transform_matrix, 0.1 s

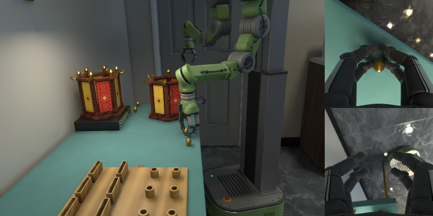R 152 -615 191, 0 0 -100, -90 43 0, 51, tips 18 -33 147, 18 33 147, -18 32 146, -18 -32 146. L 413 312 9, -3 -1 -100, -24 97 0, 0, tips 18 7 146, 18 -7 147, -18 -15 147, -18 16 147. Base. Camera 681 1294 455, -14 -94 -31, -98 17 -6
right matrix: -0.433 -0.902 0.003 0.152 -0.902 0.433 -0.001 -0.615 0.000 -0.003 -1.000 0.191; gripper: 0.051; thumb: 0.018 -0.033 0.147; index: 0.018 0.033 0.147; middle: -0.018 0.032 0.146; ring: -0.018 -0.032 0.146
left matrix: -0.970 -0.242 -0.030 0.413 -0.242 0.970 -0.010 0.312 0.032 -0.002 -0.999 0.009; gripper: 0.000; thumb: 0.018 0.007 0.146; index: 0.018 -0.007 0.147; middle: -0.018 -0.015 0.147; ring: -0.018 0.016 0.147
base: 0.000 0.000 0.000

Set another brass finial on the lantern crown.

right matrix: -0.433 -0.902 0.004 0.152 -0.902 0.433 0.000 -0.615 -0.001 -0.004 -1.000 0.191; thumb: 0.018 -0.034 0.147; ring: -0.018 -0.033 0.146
left matrix: -0.970 -0.242 -0.030 0.414 -0.242 0.970 -0.010 0.313 0.032 -0.002 -0.999 0.018; thumb: 0.018 0.001 0.143; index: 0.018 0.002 0.143; middle: -0.018 -0.003 0.143; ring: -0.018 0.004 0.143
